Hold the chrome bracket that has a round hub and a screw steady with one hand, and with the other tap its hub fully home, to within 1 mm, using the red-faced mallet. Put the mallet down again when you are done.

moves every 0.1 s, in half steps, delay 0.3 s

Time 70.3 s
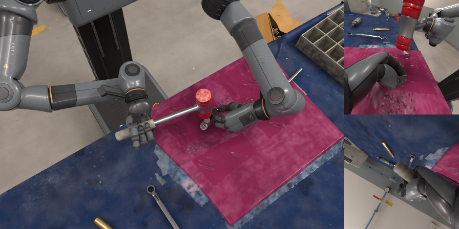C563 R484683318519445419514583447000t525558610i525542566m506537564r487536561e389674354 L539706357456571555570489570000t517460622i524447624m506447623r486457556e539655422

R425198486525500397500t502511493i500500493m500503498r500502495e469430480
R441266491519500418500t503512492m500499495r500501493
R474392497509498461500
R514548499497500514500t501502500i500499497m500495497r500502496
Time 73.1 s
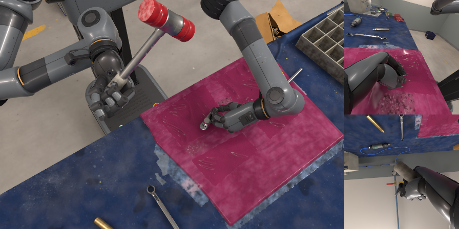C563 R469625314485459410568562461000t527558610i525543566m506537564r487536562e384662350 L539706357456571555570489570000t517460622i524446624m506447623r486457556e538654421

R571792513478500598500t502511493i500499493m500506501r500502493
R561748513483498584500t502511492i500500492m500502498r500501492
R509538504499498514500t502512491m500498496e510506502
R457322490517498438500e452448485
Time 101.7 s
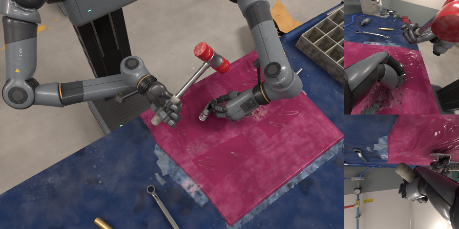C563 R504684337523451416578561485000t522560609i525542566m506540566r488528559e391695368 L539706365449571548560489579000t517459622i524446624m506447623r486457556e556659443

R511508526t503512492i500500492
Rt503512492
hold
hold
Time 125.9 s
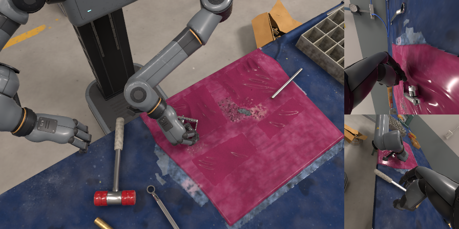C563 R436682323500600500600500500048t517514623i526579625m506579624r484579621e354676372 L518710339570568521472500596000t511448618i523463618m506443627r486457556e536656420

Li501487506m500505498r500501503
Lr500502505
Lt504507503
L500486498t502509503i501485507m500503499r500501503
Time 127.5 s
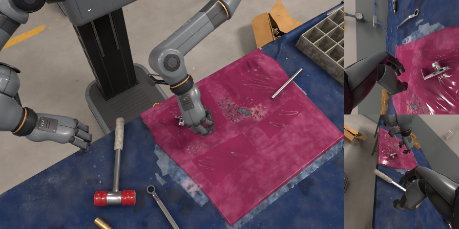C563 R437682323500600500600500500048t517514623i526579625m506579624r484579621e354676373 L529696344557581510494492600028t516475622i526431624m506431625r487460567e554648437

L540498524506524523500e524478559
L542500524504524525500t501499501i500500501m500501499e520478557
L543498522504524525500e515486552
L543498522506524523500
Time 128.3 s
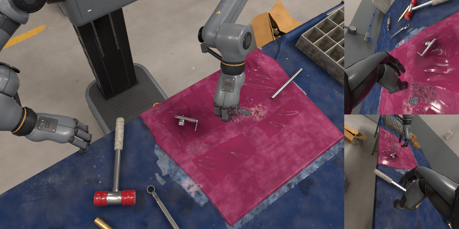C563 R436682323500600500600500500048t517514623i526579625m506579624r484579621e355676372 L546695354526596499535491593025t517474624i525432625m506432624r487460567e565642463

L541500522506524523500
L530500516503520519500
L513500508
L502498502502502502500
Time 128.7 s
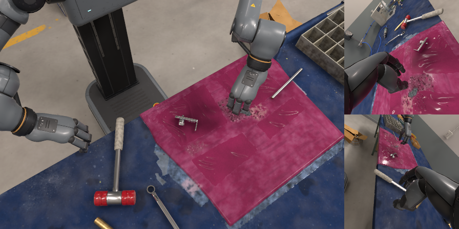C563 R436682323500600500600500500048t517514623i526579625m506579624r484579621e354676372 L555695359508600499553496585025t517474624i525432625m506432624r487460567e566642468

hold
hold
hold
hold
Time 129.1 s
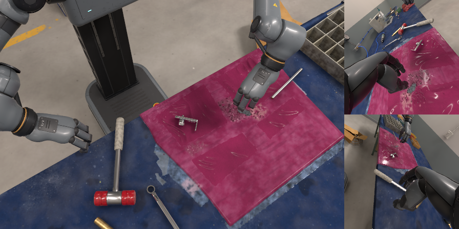C563 R437682323500600500600500500048t517514623i526579625m506579624r484579621e354676372 L558695361500600500560500580025t517474624i525432625m506432624r487460567e566644467

Rt500498501i500504501m500502501r500499500
Rt500489501i501513501m500509501r501487496 L500500500
Rt500480500i502518501m500519501r502470480
Rt500477498i502523498m500524500r502462456
Rt500482497m500520499r501474453
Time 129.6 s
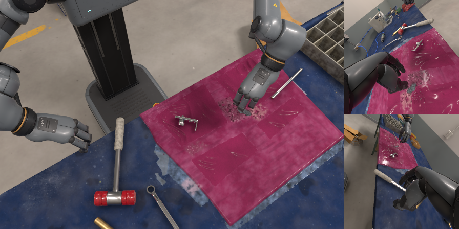C563 R436682323500600500600500500051t517513624i527581625m506580625r485579621e354676372 L558695361500600500560500580025t517474624i525432625m506432624r487460567e566644467

Rr500490470
Rt500496499r500499489
Rr500500495
hold
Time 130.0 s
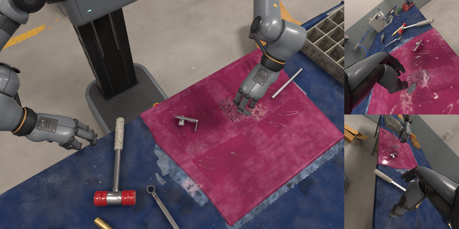C563 R436682323500600500600500500096t517489622i529605624m506605625r487540575e354676372 L558695361500600500560500580025t517474624i525432625m506432624r487460567e566644467

R504500503500498500500t500509502i500497501m500497500
R522502512495488495500t500512502i499492501m500492500
R545504522488476490500t500513502i499488501m500488500
R554506526486470489500t500510501i499490500m500488500
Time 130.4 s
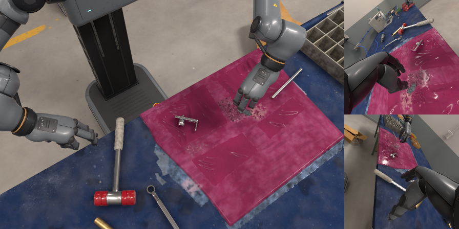C563 R436682323500600500600500500096t517487622i529605624m506607625r487540568e354676372 L558695361500600500560500580025t517474624i525432625m506432624r487460567e566644467

R556506527486470489500m500488500
R556506529486470489500i500494499m500488500
R554506528486472489500i499491500m500488500
R554506526486472489500t500502498i499490500m500488500
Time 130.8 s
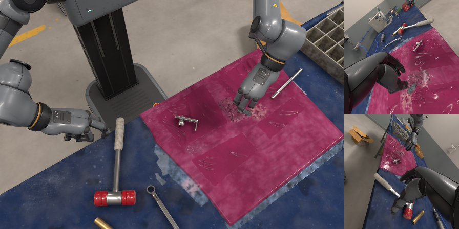C563 R446683328507599492598495518076t517500624i528592626m506594625r487540567e357678371 L558695361500600500560500580025t517474624i525432625m506432624r487460567e566644467

R554506526486470487500t500506499i499490500m500488500
R552506526486470487500t500509500i499490500m500488500
R554506526486470487500t500510500i499488500m500495500
R554508526486472489500t500510500i499494500m500495500
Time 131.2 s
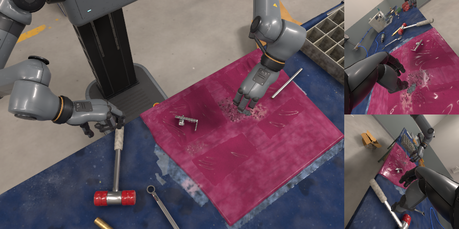C563 R459684333518597484591490540061t517504624i527582625m506580625r487540567e363681369 L558695361500600500560500580025t517474624i525432625m506432624r487460567e566644467

R554508526486472489500t500510500i499494500m500497500
R553506524486472489500t500511500
R553506524486470489500t500503499i500495499m500497499r500500499
R556510525486470487500t501514497i499492498m500492498r500500498
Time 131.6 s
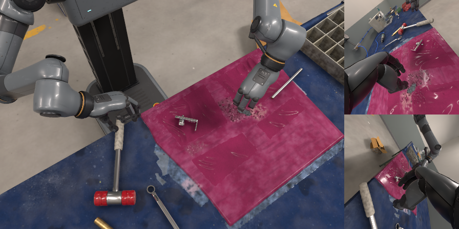C563 R472686339530593479578488561039t517515624i526571625m506571625r487540567e369684367 L558695361500600500560500580025t517474624i525432625m506432624r487460567e566644467

R559516523486472487500t500501500i500500499m500499500r500501500
R565524520486472489500t500502500i500503500m500502500
R573532522484470489500m500505501r500500501
R576536520484470487500
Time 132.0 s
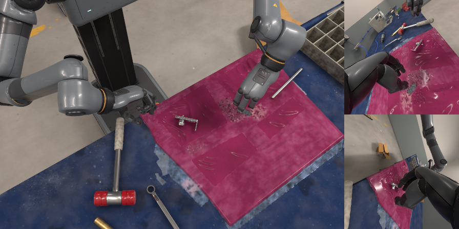C563 R483687344542588477564489576027t517523623i525566624m506567624r487540566e377686364 L558695361500600500560500580025t517474624i525432625m506432624r487460567e566644467

R574538520486472487500
R574536520486472489500
R568534517486474489500
R541520510491484492500
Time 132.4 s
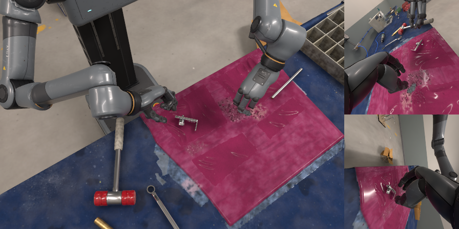C563 R499694349554581478544494590027t517525623i525569624m506569624r487540567e389688362 L558695361500600500560500580025t517474624i525432625m506432624r487460567e566644467

R513506504
R500498502500500500500
hold
R500504500
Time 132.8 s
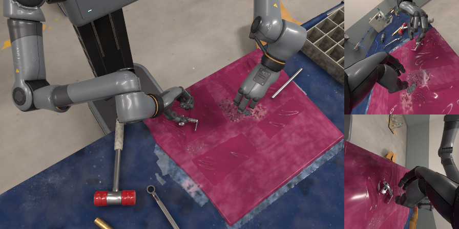C563 R514701352564575482526500596027t517525623i526569624m506569624r487540567e399689362 L558695361500600500560500580025t517474624i525432625m506432624r487460567e566644467

R510524500
R520544500
R518544499
R513530496
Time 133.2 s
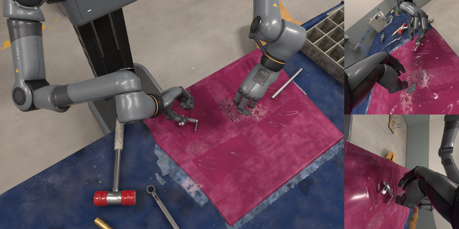C563 R514702352563575482527500596027t517525623i526569624m506569624r487540567e400689362 L558695361500600500560500580025t517474624i525432625m506432624r487460567e566644467

R509522498
R506518499
R504512501
hold
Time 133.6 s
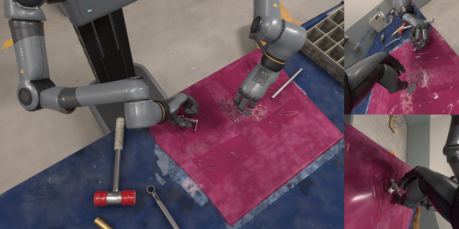C563 R517710352563575482527500596027t517525623i526569624m506569624r487540567e402691364 L558695361500600500560500580025t517474624i525432625m506432624r487460567e566644467

R500500500
hold
Rt500502500i500498500m500498500
R500500500t500504500i500496500m500495500
R500502500
Rt500504500i500496500m500495500
Ri500496500m500495500
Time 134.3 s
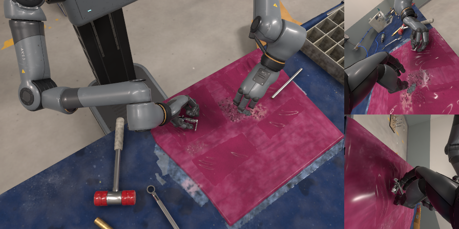C563 R518712352563575482527500596027t517525623i526569624m506569624r487540567e403692364 L558695361500600500560500580025t517474624i525432625m506432624r487460567e566644467

Rt500503500i500496500m500495500
Rt500503500i500496500m500495500
Rt500503500i500496500m500495500
Rt500503500i500496500m500495500
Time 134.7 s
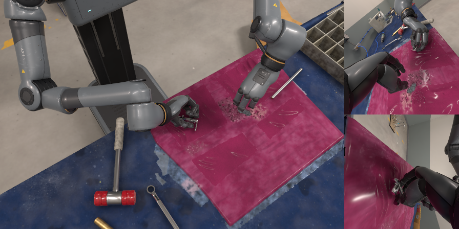C563 R518712352563575482527500596017t517530623i525564624m506563625r487540567e403692364 L558695361500600500560500580025t517474624i525432625m506432624r487460567e566644467

Rt500503500i500495500m500495500
Rt500504500i500495500m500499500
Rt500499500i500495500
Rt500507498i500497499m500495498
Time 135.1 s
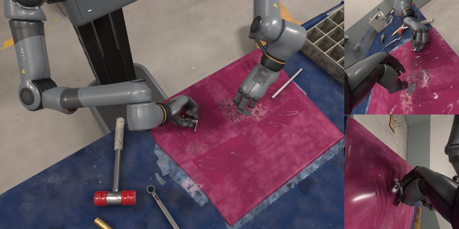C563 R518713352563575482527500596009t517533623i525559625m506557625r487540567e403692364 L558695361500600500560500580025t517474624i525432625m506432624r487460567e566644467

Rt502521492i499490496m500488494r500500498
Rt504535483i499484492m500483490r500500497
Rt505537481i499482491m500482489
R500488500i498481491r500500497
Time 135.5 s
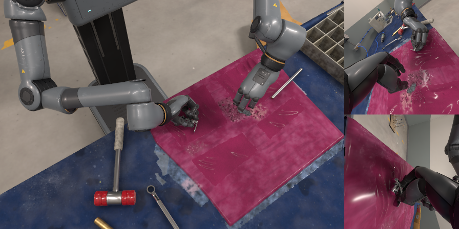C563 R518712352563575482527500596007t517533624i524556625m506556625r487540567e403692364 L558695361500600500560500580025t517474624i525432625m506432624r487460567e566644467

R500478500500502502500m500482490r500500497
R500478500504510511500
R500486498511520520500r500500497
R500490498512524525500
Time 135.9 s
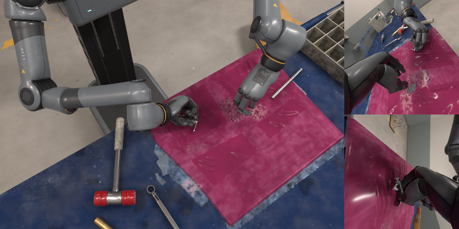C563 R518713352563575482527500596003t517536623i524556624m506554624r487540564e403692364 L558695361500600500560500580025t517474624i525432625m506432624r487460567e566644467

R500492498511524526500
R500492498514524525500m500481489r500501497
R501492496514524523500
R501494496516524523500
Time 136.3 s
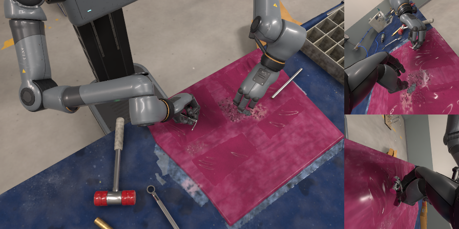C563 R518709352553582480536499593002t517536623i524556625m506554625r487540561e406689362 L558695361500600500560500580025t517474624i525432625m506432624r487460567e566644467

R501494496518524524500
R501494496518524524500r500501499
R499496496518524522500
R499496494519524520500
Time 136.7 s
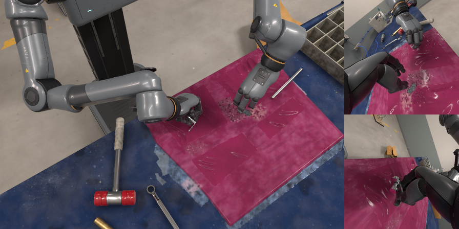C563 R517708351530594482555498583002t517536623i524556625m506554624r487541557e410685360 L558695361500600500560500580025t517474624i525432625m506432624r487460567e566644467

R499496494521524518500
R499496494521522518500
R499498494523522518500
R499498494523524516500
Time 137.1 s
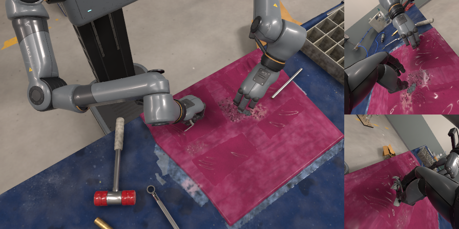C563 R517707350511599493570498571002t517536623i524556625m506554624r487542557e415682359 L558695361500600500560500580025t517474624i525432625m506432624r487460567e566644467

R499500492524524515500
R499500492524524513500
R497500493526524513500
R497500493526524511500
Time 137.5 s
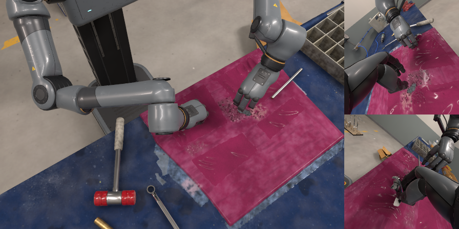C563 R516707349497600509582497557002t517536623i524556625m506554624r487542556e419680358 L558695361500600500560500580025t517474624i525432625m506432624r487460567e566644467

R498502491527524509500
R495502493527524509500
R495504493527522507500
R495504493528522505500
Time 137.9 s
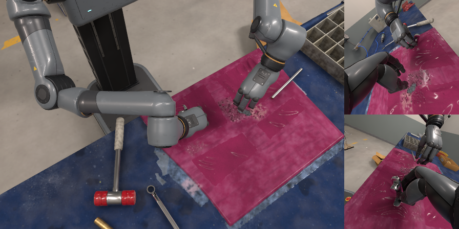C563 R515707348491595530591496540002t517536623i524556625m506554625r487542556e420680359 L558695361500600500560500580025t517474624i525432625m506432624r487460567e566644467

R495506493530524505500
R495504493530524503500
R493508493528522501500
R493510495528522501500
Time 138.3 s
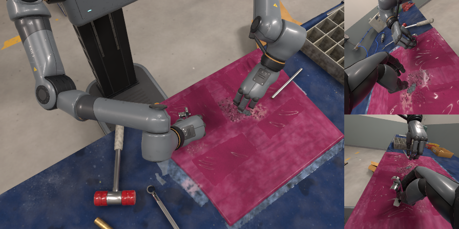C563 R515708347493586551597495523002t517536623i524556625m506554625r487542556e420682360 L558695361500600500560500580025t517474624i525432625m506432624r487460567e566644467

R495508495526522501500
R496504497516514499500
hold
hold
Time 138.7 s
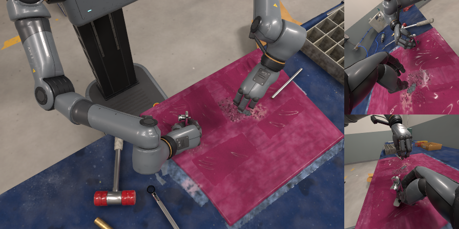C563 R514709346502572569600494503002t517536623i524556625m506554625r487542556e417686362 L558695361500600500560500580025t517474624i525432625m506432624r487460567e566644467

hold
hold
R500504500
R500508500498500500500
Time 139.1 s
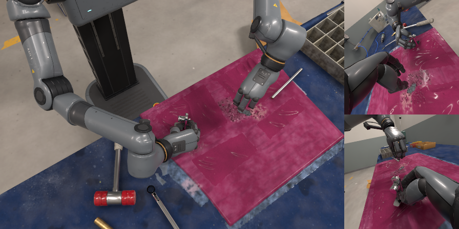C563 R514710346507567574600494497002t517536623i524556625m506554625r487542556e415688363 L558695361500600500560500580025t517474624i525432625m506432624r487460567e566644467

R500508500
R498508500498500500500t506535482i498480490r500501500
hold
R500502500498500498500
hold
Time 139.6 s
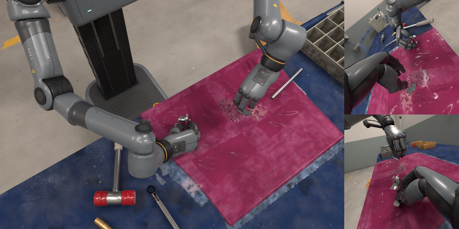C563 R514711346507567574600493497002t517536623i524556625m506554625r487542556e415688363 L558695361500600500560500580025t517474624i525432625m506432624r487460567e566644467

hold
R500502502
R500504502
R500504500
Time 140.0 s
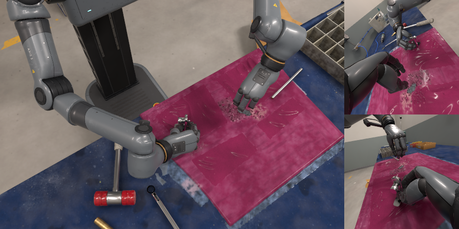C563 R514712346508568573600492497002t517536623i524556624m506554625r486543556e415689363 L558695361500600500560500580025t517474624i525432625m506432624r487460567e566644467

hold
hold
Rt503519493i499490496m500490495
R500502500t499500500i500499500m500499500
Rt500499500i500501500m500501500
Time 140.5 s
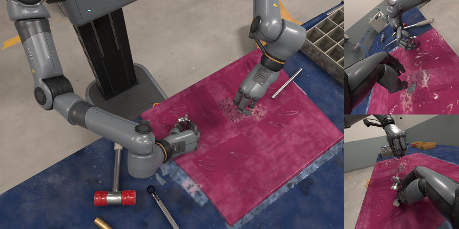C563 R514712346508568573600492497002t517536623i524556624m506554624r486543556e415689363 L558695361500600500560500580025t517474624i525432625m506432624r487460567e566644467

Rt500499500i500502500m500502500
R498502502t500499499i500502499m500502499
Rt500498500i500503500m500503500
R500500500t500492500i501509500m500512500r500499504
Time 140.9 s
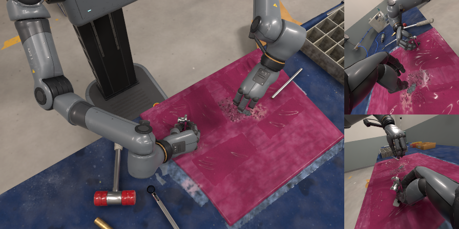C563 R514712346508568573600492497006t517534623i524557625m506555625r486543556e415689363 L558695361500600500560500580025t517474624i525432625m506432624r487460567e566644467

Rt500490501i501510501m500516500r500499505
Rt500493500i501508500m500516499r500499505
Rt500497500m500505500r500499505
Rm500499500r500499505
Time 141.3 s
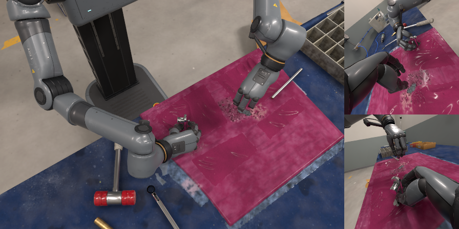C563 R514712346508568573600492497017t517529623i525563624m506562624r487542558e415689364 L558695361500600500560500580025t517474624i525432625m506432624r487460567e566644467

Rm500496501r500499504
hold
hold
R498488489r500500501
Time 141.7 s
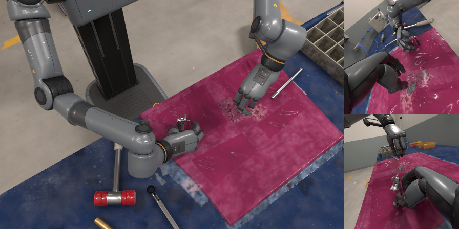C563 R514712346508568573600492497029t517524623i525569624m506571624r487541565e415689363 L558695361500600500560500580025t517474624i525432625m506432624r487460567e566644467

R498472477500500502500
R497454461496502509500
R497442451489502514500
R498448469478502510500
R499460496469502504500
